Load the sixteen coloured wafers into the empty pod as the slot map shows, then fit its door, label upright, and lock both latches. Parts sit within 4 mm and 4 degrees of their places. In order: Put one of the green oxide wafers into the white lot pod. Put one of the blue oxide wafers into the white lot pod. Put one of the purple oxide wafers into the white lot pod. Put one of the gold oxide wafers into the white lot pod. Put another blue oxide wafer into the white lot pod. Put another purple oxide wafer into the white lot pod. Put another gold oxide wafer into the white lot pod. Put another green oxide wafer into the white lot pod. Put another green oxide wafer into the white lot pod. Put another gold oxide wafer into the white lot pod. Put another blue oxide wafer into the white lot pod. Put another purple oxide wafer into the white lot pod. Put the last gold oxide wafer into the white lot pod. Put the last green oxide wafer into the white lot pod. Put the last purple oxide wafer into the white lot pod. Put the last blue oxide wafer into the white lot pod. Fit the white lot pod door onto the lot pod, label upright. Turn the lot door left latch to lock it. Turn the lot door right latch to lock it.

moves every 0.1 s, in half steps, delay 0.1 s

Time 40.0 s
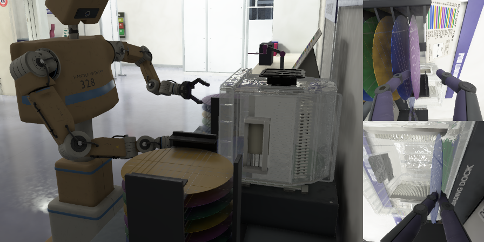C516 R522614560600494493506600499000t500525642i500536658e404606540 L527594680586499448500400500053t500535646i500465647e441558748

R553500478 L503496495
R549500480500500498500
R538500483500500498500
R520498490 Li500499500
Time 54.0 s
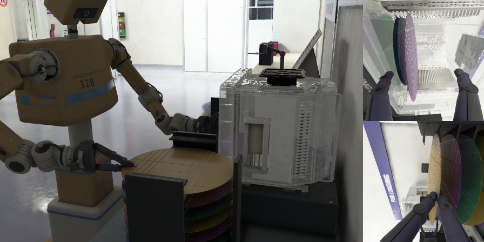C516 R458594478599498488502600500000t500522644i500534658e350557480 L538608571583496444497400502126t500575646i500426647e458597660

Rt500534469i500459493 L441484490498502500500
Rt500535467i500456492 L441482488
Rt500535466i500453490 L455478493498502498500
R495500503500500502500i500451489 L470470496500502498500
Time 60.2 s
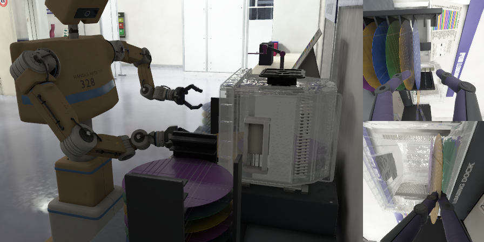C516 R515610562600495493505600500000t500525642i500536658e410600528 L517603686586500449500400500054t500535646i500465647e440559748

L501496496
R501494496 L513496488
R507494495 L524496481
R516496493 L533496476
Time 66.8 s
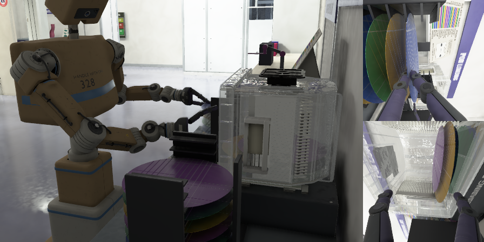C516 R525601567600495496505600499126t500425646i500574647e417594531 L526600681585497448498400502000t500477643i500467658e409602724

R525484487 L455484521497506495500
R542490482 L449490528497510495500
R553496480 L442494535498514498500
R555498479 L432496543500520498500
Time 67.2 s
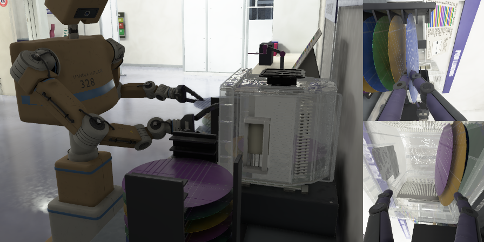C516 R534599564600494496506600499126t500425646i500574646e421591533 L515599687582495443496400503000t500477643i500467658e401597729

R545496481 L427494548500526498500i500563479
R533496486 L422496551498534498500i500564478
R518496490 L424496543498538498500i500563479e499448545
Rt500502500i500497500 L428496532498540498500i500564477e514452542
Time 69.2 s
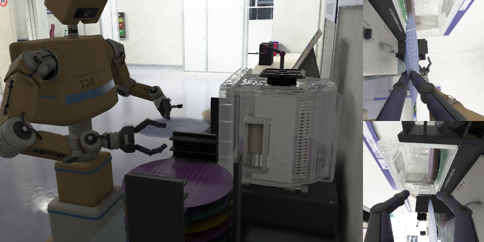C516 R473602538598500522500600500055t500461646i500533646e373578485 L481609632518494402499400506000t500477643i500467658e420598729

R421500416500504498500t500503500i500502500 L542520396500478500500i500564478
R424502411500510498500t500502500 L544516395500472500500i500563479
R429500408500514498500 L541508400502466500500i500564478
R434500405500516498500 L537502412502462500500i500563479
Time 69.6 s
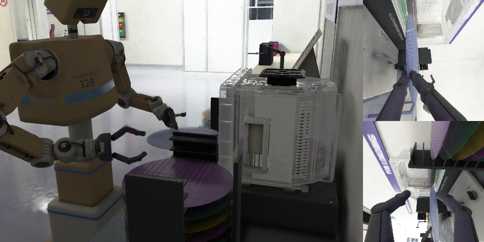C516 R458602520599500516500600500053t500464646i500534646e359567481 L490613612534494406498400505000t500477643i500467658e421609711

R440498404500516500500 L529498426500460500500i500564478
R442500404500518500500 L526496434500458500500i500563479e457528403
R452498406498518498500 L525496438500458500500i500564478e491516435
R464498409498520498500 L525496440500458502500i500563479e541506461
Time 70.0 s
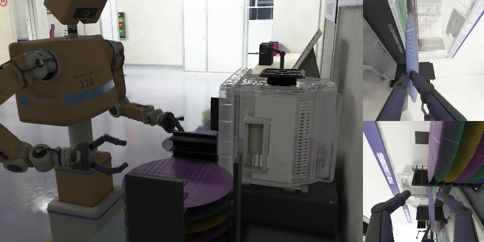C516 R447603500600500505500600500053t500464646i500534646e351559480 L497612597558494419496400504000t500477643i500467658e416615694

R482496417500520500500 L527496446500462502500i500564478e569500461
R496496420500520500500 L531496449500462500500i500563479e572498437
R504496431500518500500 L539496451500466500500i500564478e559494414
R505498446500514500500 L549494449500468500500i500563479e543490399
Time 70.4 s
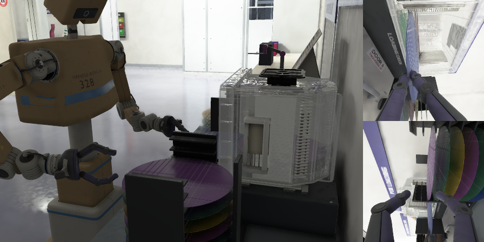C516 R445603483600500492500600500053t500464646i500534646e350556480 L504613586576495436496400503000t500477643i500467658e429614683

R502496470500510500500 L558494457500478500500i500564478e545484411
L564494466500488500500i500563479e558478438
L562494478i500564478e561474460
L550496484i500563479e553474472
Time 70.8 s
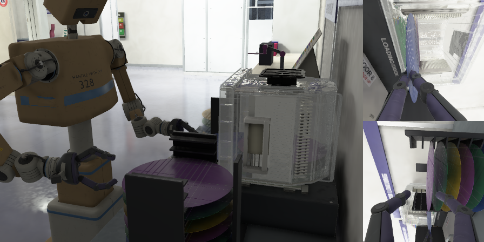C516 R446603478599500488500600500053t500464646i500534646e351556480 L516612579583494444495400503000t500477643i500467658e440610670

L530496492i500564478e532482482
L513496499i500563479e516492491
Li500564478
Li500563479
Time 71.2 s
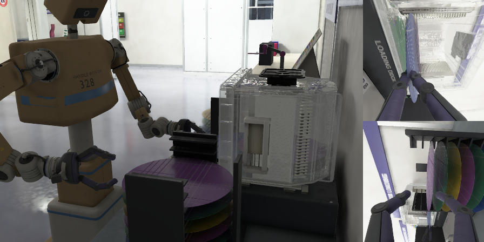C516 R445603479599500488500600500053t500464646i500534646e351556480 L520612577583495444496400503000t500477643i500467658e444608668

Li500564478
Li500563479
Li500564478
R501496506 L499498506i500563479
L500498508i500564478
R501496506 Li500563479
Li500564478
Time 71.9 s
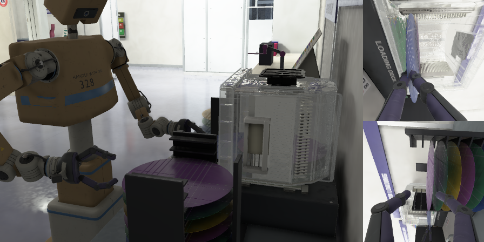C516 R446603479599500488500600500053t500464646i500534646e351557480 L521612578583495444496400503000t500477643i500467658e444608669

Li500563479
R500496502 Li500564478
R512496502 L499506504i500563479
R526496501 L501514504i500564478
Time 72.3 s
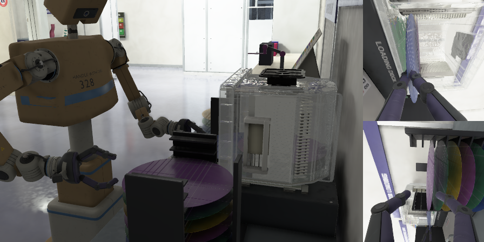C516 R447603479599500488500600500053t500464646i500534646e351557480 L521612578583495444495400503000t500477643i500467658e444608669

R539496498 L503514505i500563479
R546496497 L505508503i500564478
R546498497 L515506499i500562479
R539498498500500500500 L526504495
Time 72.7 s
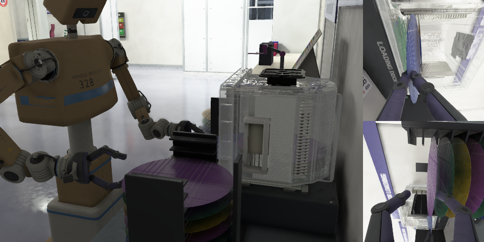C516 R455603478599500488500600500053t500464646i500534646e354560480 L521613578582494444495400504000t500478644i500468658e444608668

R525498499 L537504491
R512498500 L546504487502498502500
L557502481503498505500
L566500479503498507500
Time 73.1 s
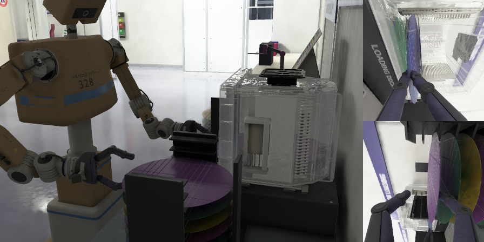C516 R459603478599500488500600500053t500464646i500534646e356561480 L530613575583495444496400503000t500478644i500468658e448605663

L559500483503500507500
L547500489
L527502495503500505500
Ri500502501
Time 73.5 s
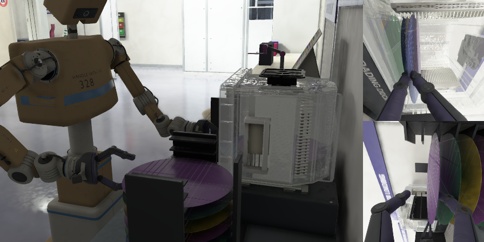C516 R459603478599500488500600500053t500464646i500534646e356561480 L540612572583498444499400502000t500478644i500468658e453599658

hold
hold
L499500504500498500500
L497496504
L497490504
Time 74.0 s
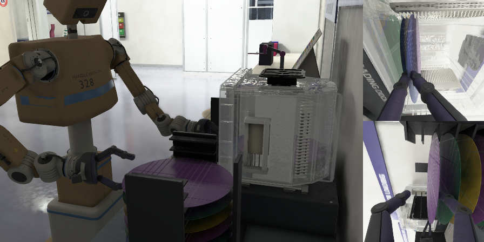C516 R459603478599500488500600500054t500464646i500535647e356561480 L540611572583497444498400502000t500478644i500468658e453600658

Ri500501499 L497488505498500498500
L495488505
Li500564478
Ri500502500 Li500563480
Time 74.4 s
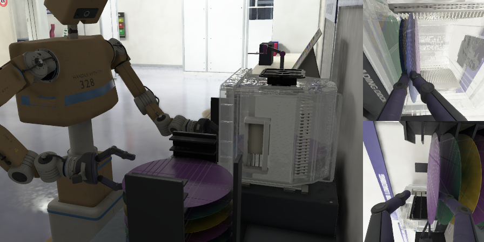C516 R459603478599500488500600500053t500464646i500534646e356561480 L539610572583497444498400503000t500477643i500467658e453600659

Li500564477
L497496504
Ri500502500 L484496509
L469496514
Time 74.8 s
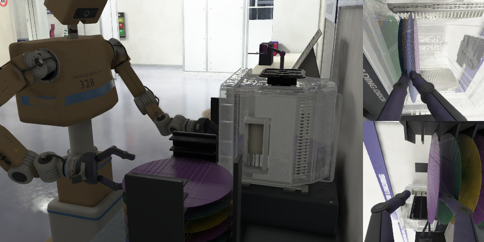C516 R459603478599500488500600500054t500464646i500535646e356561480 L539610572583497444498400503000t500477643i500466658e453600659

Ri500502500 L456496517i500563479
L451494519i500565478
L449496520i500563479
L451496520i500565478
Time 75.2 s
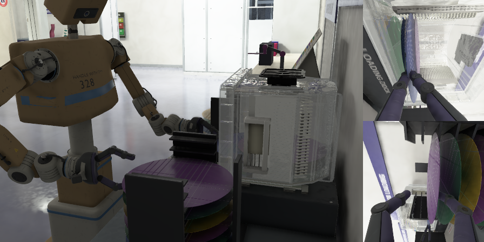C516 R459603478599500488500600500054t500464646i500535646e356561480 L530610575583497444498400502000t500477643i500466658e449605666

L451496519i500563479
L451498519i500565478
L449496520i500563479
L447496522498500500500i500565478
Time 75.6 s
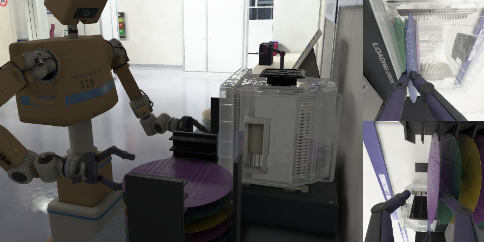C516 R459603478599500488500600500054t500464646i500535646e356561480 L519610579583497444498400502000t500477643i500466658e444608671

L444496523i500563479
L444498525498502498500i500565478
Ri500502501 L446498532498510498500i500563479
L449498540498516498500i500565478
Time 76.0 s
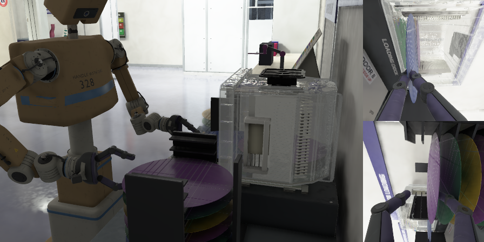C516 R459603478599500488500600500054t500464646i500535647e356561480 L508610584581498442499400502000t500477643i500466658e439611679

L459496543498520498500i500563479
Ri500501500 L467496542498522498500i500565478
L476496538498522500500i500563479
L480498539498522500500i500565478
